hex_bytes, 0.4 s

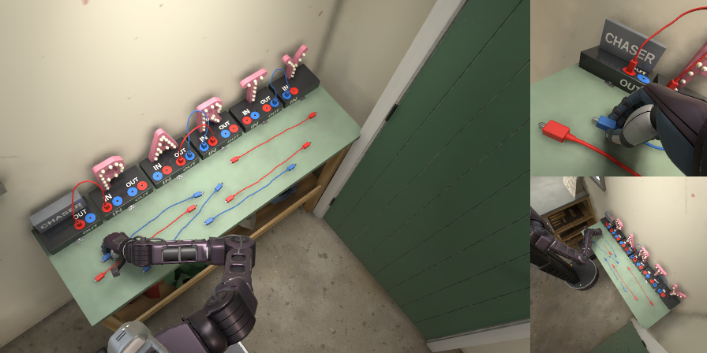R -320 1420 369, -30 94 -17, -65 -7 76, 11, tips 13 26 105, 20 50 107, 6 49 106, -8 34 55, -18 33 50. Base. Camera 2285, 10 90 42, 99 -11 0

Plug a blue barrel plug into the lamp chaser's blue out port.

800800800800800800FFF80986E7DE7F17B77E27F57E57E28008008007FE8017F2800800800
